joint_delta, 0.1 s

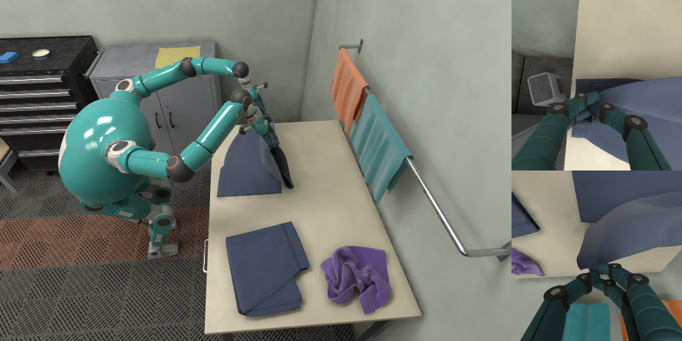R joints 133 80 -67 79 83 -94 -51, 661 -356 1053, 50 -9 -86, 18 98 1, 0, tips 0 -4 145, 12 7 148, -12 -1 146. L joints 137 34 -79 52 -91 82 -52, 714 3 948, 38 -8 -92, -19 -98 1, 0, tips 0 0 144, 12 -4 147, -12 -15 144. Torso joints 303. Base. Camera 377 -1134 1802, 18 65 -74, 96 -26 0

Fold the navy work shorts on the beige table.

R480530506562514501533500t500522487i500479489m500485492 L491531497572488486542500t500482488i500519490m500510496 B500500500
